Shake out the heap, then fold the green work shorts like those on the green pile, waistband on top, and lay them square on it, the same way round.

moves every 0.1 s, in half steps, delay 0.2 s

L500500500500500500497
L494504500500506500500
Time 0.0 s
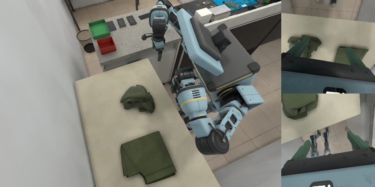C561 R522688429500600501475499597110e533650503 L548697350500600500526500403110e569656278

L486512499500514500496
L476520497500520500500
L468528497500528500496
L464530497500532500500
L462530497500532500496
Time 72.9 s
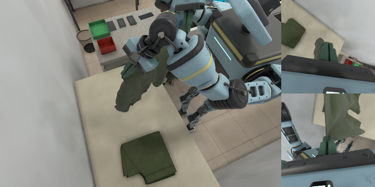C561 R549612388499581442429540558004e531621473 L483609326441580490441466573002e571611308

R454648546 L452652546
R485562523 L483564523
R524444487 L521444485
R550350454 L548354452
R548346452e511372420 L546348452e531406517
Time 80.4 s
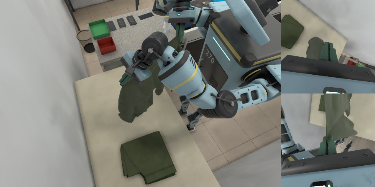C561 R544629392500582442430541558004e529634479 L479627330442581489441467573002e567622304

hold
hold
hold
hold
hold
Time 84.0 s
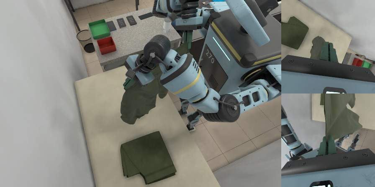C561 R554630381509583445440548564004e527631468 L483628326447584490445475579002e569623301

R539504461503506484500 L517508485496508492500
R537504461503506484500 L515506485496510492500
R537506461503504484500 L513508485496508492500
R537504461503504486500 L515504485494508492500
R537504463503506486500 L517504485494508492500
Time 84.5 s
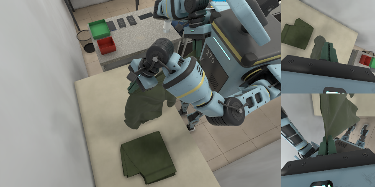C561 R564632371518584448450553569004e528629456 L487630322452587490449482584002e571622297

R535504465503506486500 L515504485496508494500
R529504469504504488500 L512504488496506494500
R521502477502502490500 L510502492496504496500
R515502483502502492500 L506502496498504498500
R510500492 L502500498
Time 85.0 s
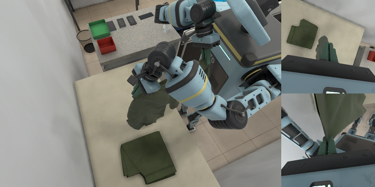C561 R574633359527583451462556573004e529628445 L492632318457590489455490589002e573623294

hold
hold
L500500500
R500500502
B501501500
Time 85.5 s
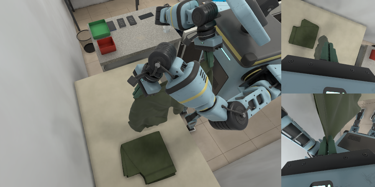C561 R576634357530582451465557574004e530628443 L492632317458590489457491590002e573623294

B504505499
B508511497
B513517495
B518523494
B521527493
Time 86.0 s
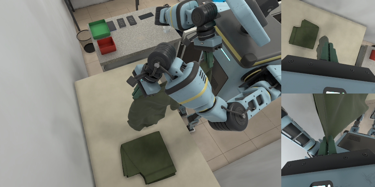C561 R575633356529582451465557574004e529628441 L491631316458590489457491590002e572623291

B524530491
B526533491
B526534491
B526534491
B525533491
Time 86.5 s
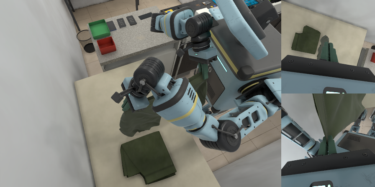C561 R566634339528582450467557575004e522628426 L481632302458590490460491591002e561623275

B524531491
B522527492
B518523494
B514518495
L502498504498500500500 B510513496
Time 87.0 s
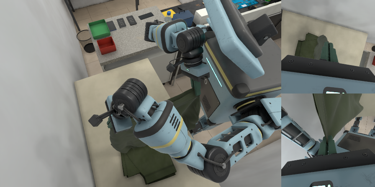C561 R554634320526582449470557576004e514628409 L468632286458590492463491592002e547623257

B505507498
hold
hold
hold
hold
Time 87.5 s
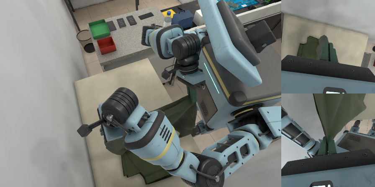C561 R550634314526582449470557577004e511628403 L464632281458590492464491593002e543623251

L498500496
hold
hold
hold
L500500500
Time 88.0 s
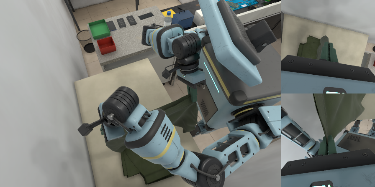C561 R550634314526582449470557577004e511628403 L464632281458590492464492593002e543623252

hold
R500500500 L500498500
hold
hold
L500500500
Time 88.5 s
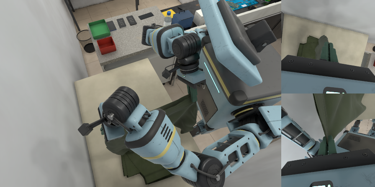C561 R551634314526582449470557577004e511628403 L464632281458590492464492593002e543623251

hold
hold
hold
hold
hold
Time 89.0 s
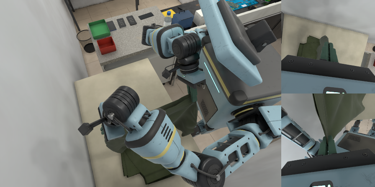C561 R551634314526582449470557577004e511628403 L464632281458590492464492593002e543623251

hold
hold
hold
hold
hold
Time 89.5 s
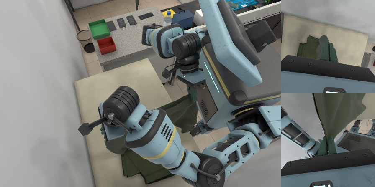C561 R551634314526582449470557577004e511628403 L464632281458590492464492593002e543623251

hold
hold
hold
hold
hold
